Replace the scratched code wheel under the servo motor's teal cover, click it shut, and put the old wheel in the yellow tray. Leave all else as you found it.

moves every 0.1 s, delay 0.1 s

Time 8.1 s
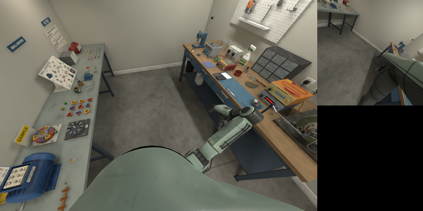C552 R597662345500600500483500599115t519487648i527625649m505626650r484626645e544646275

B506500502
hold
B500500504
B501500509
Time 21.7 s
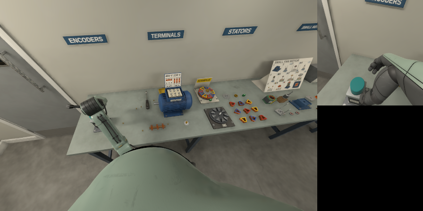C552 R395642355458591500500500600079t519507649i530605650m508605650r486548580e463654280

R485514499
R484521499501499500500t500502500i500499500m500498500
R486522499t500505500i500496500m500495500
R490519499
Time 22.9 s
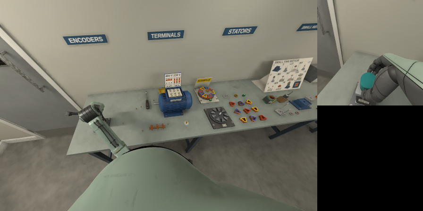C552 R385656354458591500499499600055t520518649i530592650m508591651r486548580e464656275

Rt500499500i500494500
R500500499t500501500i500499500m500498499
Rt501517497i499493498m500489497r500501498
Rt502534492i499485496m499482495r500500496
Rt504545486i498478494m499477492
Rt503543487r500500496
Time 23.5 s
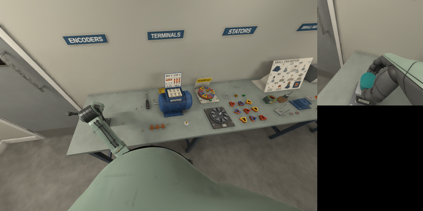C552 R385656354458591500499499600050t520520649i531589650m508589650r486549578e464656274

R500499500t503543486i498477494m500476492r500500497
R500496500r500500497
R500493500r500501497
R500489500
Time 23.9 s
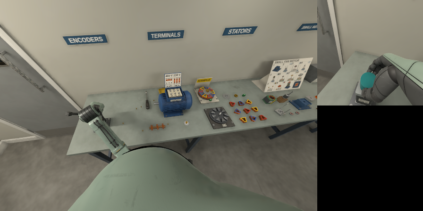C552 R385656354458591500499500600049t520521649i531589650m508589650r487548574e464656275

R500484500r500501497
R501486500
R500486500t505544486r500501497
R500484500
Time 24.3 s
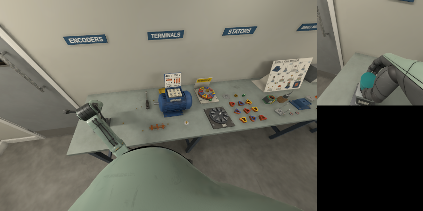C552 R385651354458591500499499600048t519521648i532588650m508589650r486550570e462654277

R500482500
R501483500r500501499
R501487500
R500493500
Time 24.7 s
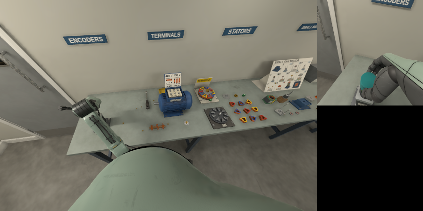C552 R385643354458591500499499600048t519521648i532588650m508589650r486551568e459652280

hold
hold
hold
R504501507
R508502515499501500500
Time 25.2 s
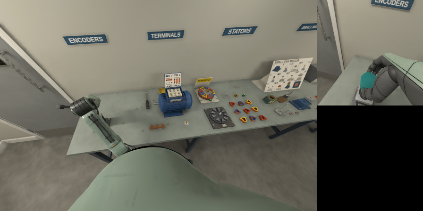C552 R385641354458591500499499600048t519521648i532588650m508589650r486551567e458651281

R514505525499503500500
R519509534500504500500t506544486
R521516538500505500500
R522521539500507500500
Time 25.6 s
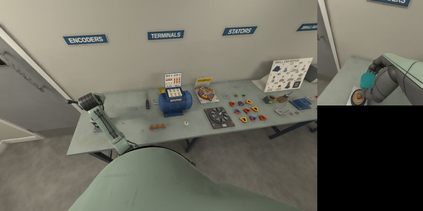C552 R391644365458591501502500600048t520521648i532588650m508589650r486551567e460651285

R521527537501507500500
R519532534501507500500
R517538530500507500500
R515542525501507500500
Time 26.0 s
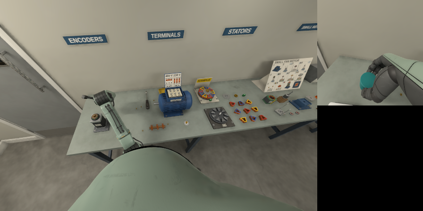C552 R400655381458591504512501599048t521521649i532588650m508589650r486551567e465651288

R511546518501507500500
R507546512501506500500
R504542506501504500500
R502534502501503500500
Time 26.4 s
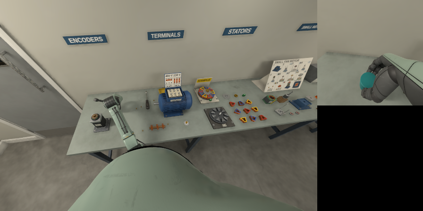C552 R405675390459591508521501598048t521521649i532588650m508589650r486551567e469653285

R501525499
R500518499t503534491i497483496m499483495
R500511500t501512498i499494499m500494499
R500506500t500499500i501500500m501500500
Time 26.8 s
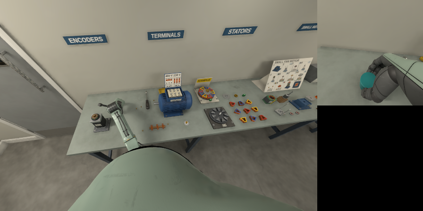C552 R406687390459591510523500597049t521521649i532588650m508589650r486551567e471655283

Ri501501500m500501500
Ri500501500m500501500
Rt500501500i499501500m500501500
Rt500498500i500503500m500503500
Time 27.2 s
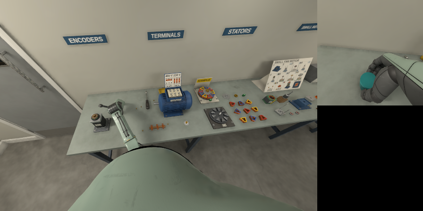C552 R406688391459591510523500597054t521518649i532590650m508591650r486551567e471655283

Rt500495500i499507500m500507500r500499503
Rt499492500i499510500m500510500r500497507
Rt499495500m500510500r500497508
Rt499498500i500503500m499507500r500499507
R500499500m500502500r500500505
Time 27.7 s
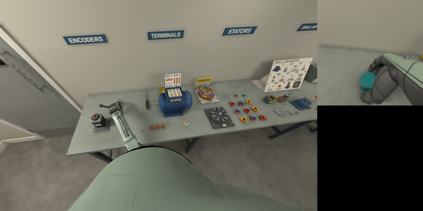C552 R406688390459591510523500597070t520511649i531600650m509601650r486548574e471655283

R500491500t499499500i500501500m500501500
R500482500r500500502
R499471499501499498500m500499500
R498464498504498495500
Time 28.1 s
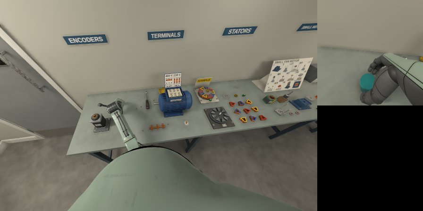C552 R406685390459591510524500597073t519510649i531601650m508603650r486548579e470655283

R496460496508497492500
R495462492512497490500t500502500i500498500m500498500
R494463489515497490500t500505500i500494500m500495500
R492464487515495492500t500509500i500491500m500492500
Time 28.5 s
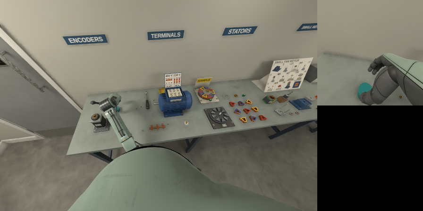C552 R405668389469593519519486597072t519510649i531601650m508602650r486548579e467654283

R490461483513493494500t500511500i500490500m500490500
R488457478510491495500t500511500i500489500m500489500
R485458472505489496500t500510500i500489500m500489500
R481463468500488497500t500509500i500489500m500489500
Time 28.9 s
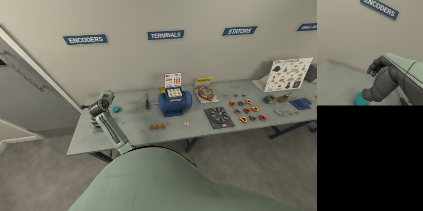C552 R401650382476590535507466594049t519522649i531589650m508591650r486548579e465655278

R480473467494489495500t500510500i500496500m500495500
R480484469489490492500t500503500i500496500m500495500
R481494473487492490500t500504500m500496500
R482502476486493489500t500504499i499497500m500497499
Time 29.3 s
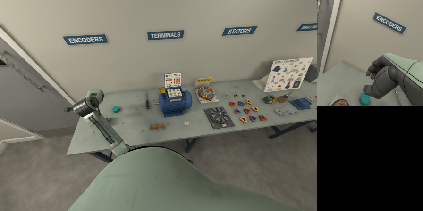C552 R393638368478594525489472595029t520532649i531580650m508581650r486548579e458651281

R483510478486494488500t501518495i499491498m499492497r500500498
R485516479488495487500t500501500i500499500m500499500r500500501
R489521484491496490500i500502500m500501501r500500501
R493524490495496494500
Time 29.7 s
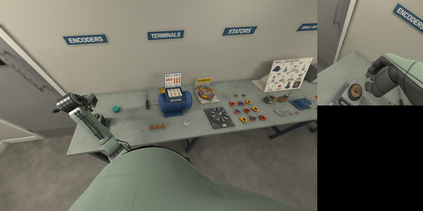C552 R386642357494600505478494597011t520543646i530573649m508574648r486548579e448645284

R497523496498498497500
R500518499
R500510500
hold
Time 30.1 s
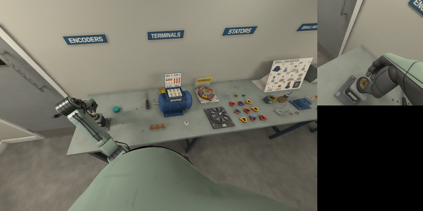C552 R384652354500600500474500597023t519535649i530577649m508577650r486548580e449646282

R500500500
hold
hold
R501501500
R501503500500499500500
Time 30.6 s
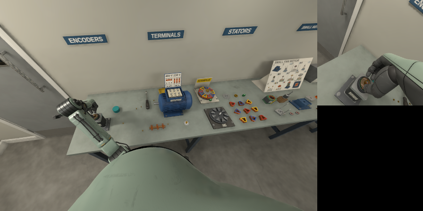C552 R384652354500600500474500597023t519535649i530577649m508577650r486548580e449647282

R501504500
R500505500
R500505500
R500505500
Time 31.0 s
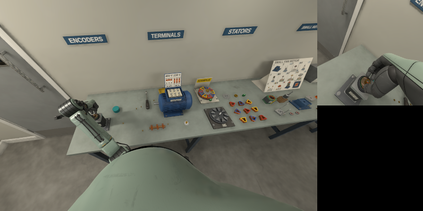C552 R384654354500600500473500596023t519535649i530577649m508577650r486548580e450647282

R500505500
R500504500
R500504500
R500506500
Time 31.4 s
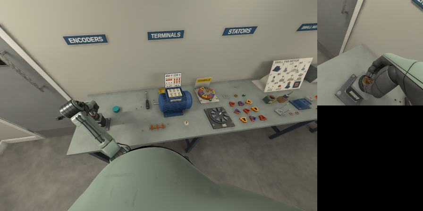C552 R384656354500600500473500596023t519535649i530577649m508577649r486548580e451648281

R500500500m500501501
Rm500502501
hold
hold
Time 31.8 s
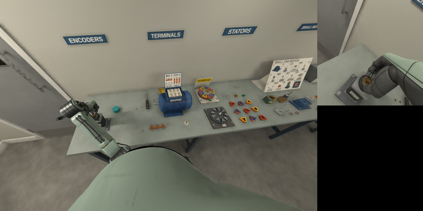C552 R384656354500600500473500596023t519535649i530577649m508577650r486548580e451648281

hold
hold
Ri500501501
R500499500t500504500i500498500m500497500
R500498500t500505500i500496500m500496500
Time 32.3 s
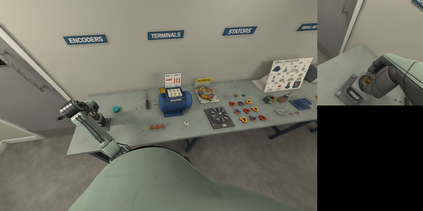C552 R384656354500600500473500596024t519535649i530578650m508577649r486548580e451648281

R500498500t500505500i500495500m500495500
Rt500504500i500496500m500496500
Rt500504500i500495500m500496500
Rt500504500i500495500m500495500
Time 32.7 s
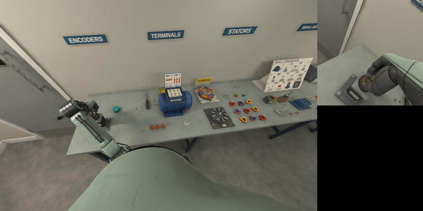C552 R384655354500600500473500596013t520540649i530573650m508572650r486548580e451648281

Rt500499500i500495500m500495500
Ri500495500m501500500
Rt500508498i500497499m500498499r500500499
Rt501517495i499496498m500495497r500500496
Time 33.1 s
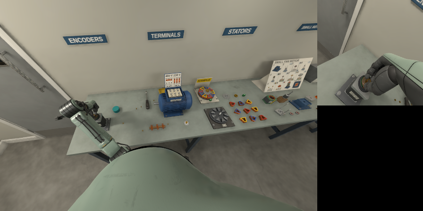C552 R384655354500600500473500596009t520540649i531568650m508569650r486548580e451648281

Rt502520494i499495497m499493497
Rt502518494r500500496
Rt502518494i498492497m499492496r500500497
Rt502518493r500500497
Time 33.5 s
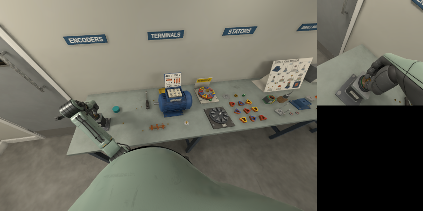C552 R384655354500600500473500596005t520544648i531567649m508569650r486549576e451648281

R500499501r500501497
R500495501r500501497
R500490501
R500487501t502518494r500501497
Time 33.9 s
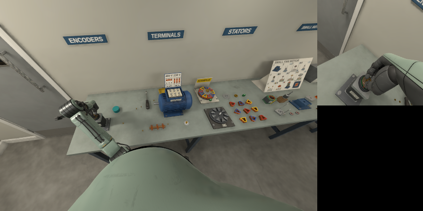C552 R384655354500600500473500596005t520544648i530567649m508568649r486549572e450648281

R501486501
R501484501
R502483501r500501498
R507483502
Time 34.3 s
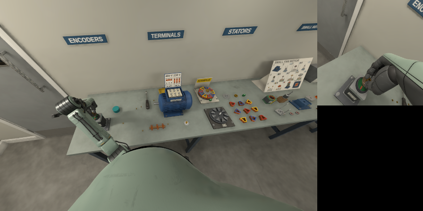C552 R385649354500600500473500596005t520545648i531568650m507569649r486550569e448646283

R512484503
R514490504
R512497503
R507500502
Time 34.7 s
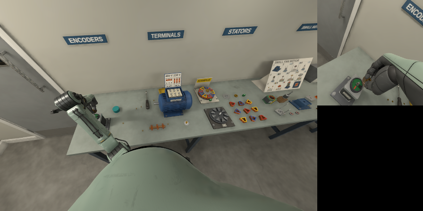C552 R389642355500600500474500596005t520545648i531568650m507569649r486551567e448644286

hold
hold
hold
R506499506500501499500
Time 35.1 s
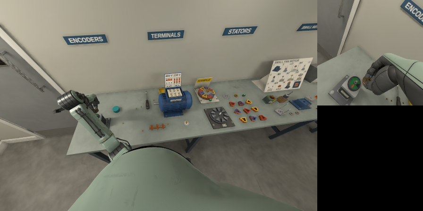C552 R391642356500600500473500596005t520545648i531568650m507569649r486551567e449645286

R513500514501503500500
R522501523503505501500
R531503531506506503500
R536504534510507505500t501517494m500491496
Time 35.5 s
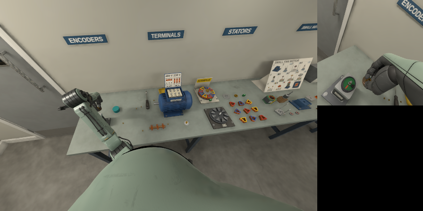C552 R396643362500600502478498597005t520545648i531568650m507569649r486551567e452645288

R537505535513509507500
R536506533514509509500
R536507531514509509500
R537509532513510509500
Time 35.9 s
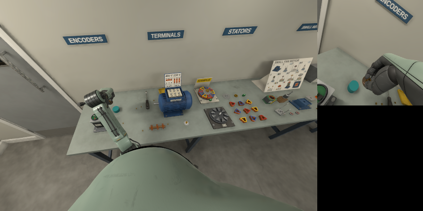C552 R412645377491598520491480597005t520545648i531568650m508569649r486551567e463652285

R538509534512511509500
R539510535509511507500
R539510536505512505500
R539511536503512503500
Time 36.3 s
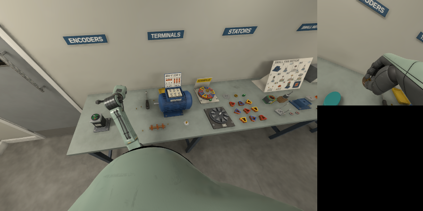C552 R429648392484591537509464593005t520545648i531568650m508569649r486551567e474656281

R539511536502512502500
R540511535500513501500
R540511535498513499500
R538511534495513495500
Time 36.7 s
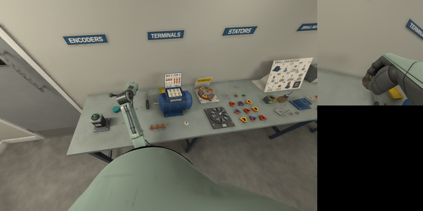C552 R447653408488590541527463589005t520545648i531568650m508569649r486551567e478655286

R536510532493513492500
R532509528491512490500
R528509525490510488500
R526508524489510487500
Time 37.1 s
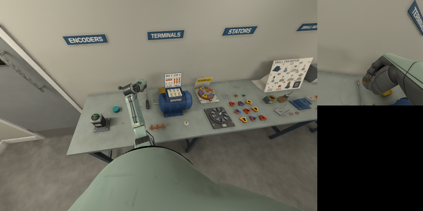C552 R464658421504595532540469586005t520545648i531568650m508569649r486551567e477648299

R525508522490510487500
R525508521491509487500
R525509520491508487500t500516495i498491497
R526509518493507488500
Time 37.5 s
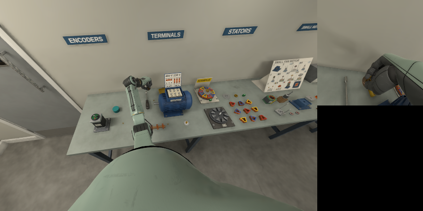C552 R477663430525596515547474584005t520545648i531568650m508569649r486551567e475636313

R526510517495506490500
R525511515496505492500
R521509511498504495500
R516507507500503497500
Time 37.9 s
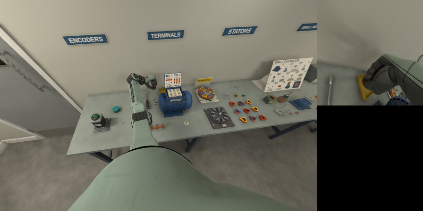C552 R489667437540592503551475582005t519544648i530567650m508569649r486551567e474624324

R508503503
hold
hold
R499500500
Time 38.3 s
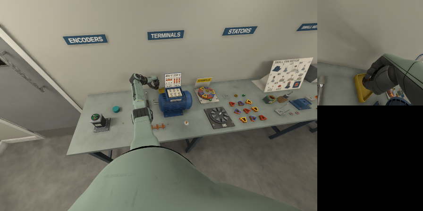C552 R494669439542591502553474581005t519544648i530567650m508569649r486551567e475621326

hold
R501500500
R507500502
R515502504
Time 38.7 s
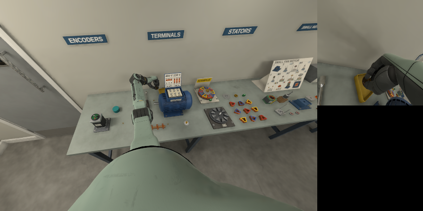C552 R494669439542591502553474581005t519544648i530567650m508569649r486551567e476621326

R524506506
R531512507
R530520507
R524525505
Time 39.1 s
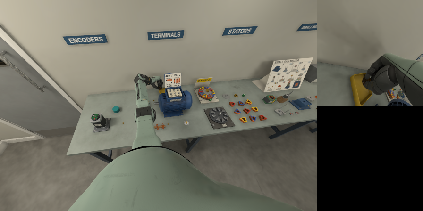C552 R503672441542591502553474581005t519544648i530567650m508569649r486551567e480621328

R513525503
R504521501
R501517500501500500500
R500513500t501512496i499494498m500494497
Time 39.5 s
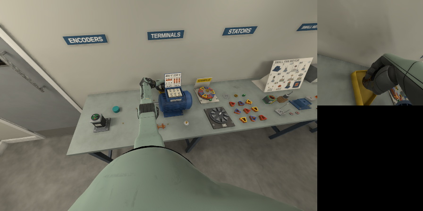C552 R510683442542591502553474581005t519544648i530567650m508569649r486551567e483616331

R500507501t500503499i500498499m500498499
R500504500t500499500i500501500m500501500
hold
Ri499501500m500501500
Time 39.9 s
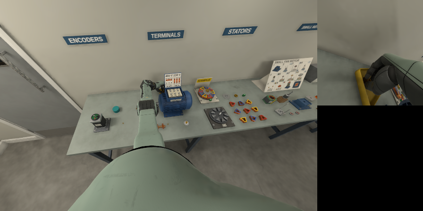C552 R510687442542591502553473581007t519543649i531568650m508570650r486551567e483613333

Rt500499500i500501500m500501500
Rt500497500i500503500m500503500
Rt500492500i500508500m500508500r500499504
Rt500490500i500511500m500510500r500499506
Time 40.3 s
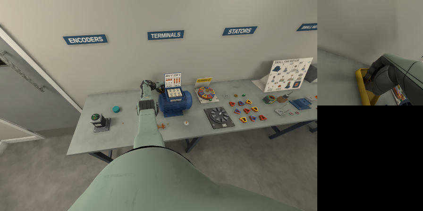C552 R510687442542591502553473581011t519541649i531570650m508572650r486551567e483613333

Rt500491500i500509500m500508500r500499507
Rt501493500r500499507
Rr500499506
Rt501497500r500499504
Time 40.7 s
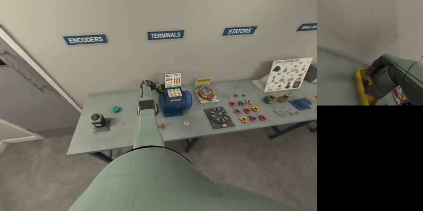C552 R510687442542591502553473581031t519531649i531581650m508582650r486550575e483613333

hold
hold
R500493500r500500501
R499485500t501499500
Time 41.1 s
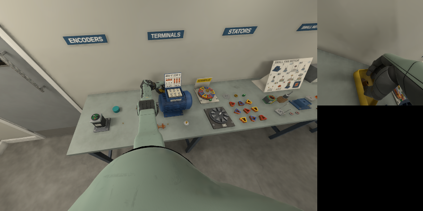C552 R510686442542591502553473581034t519529648i531582650m508582650r487549579e483613333

R498481498t500501500
R494480496t500502500
R485480491
R476481485501499500500i500499500m500499500
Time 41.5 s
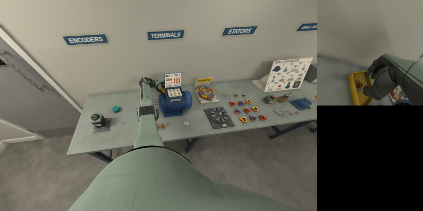C552 R508678441542591503553473581033t520530648i531582650m508582650r486549580e483620329

R473484479500497501500
R474484477499495501500t500506499i500497499m500497499r500500499
R474485476499493501500t499502500i500499500m500499500r500499500
R476485474499492501500t500505499i500498499m500498499r500500499
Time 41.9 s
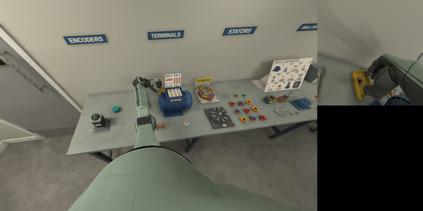C552 R497670433540591505548474584028t520533648i531580649m508580649r486549580e480631319

R479485473499490501500t500498501i500501501m500500501r500500501
R481484472499489501500
R485483469498488501500
R489482468498487502500
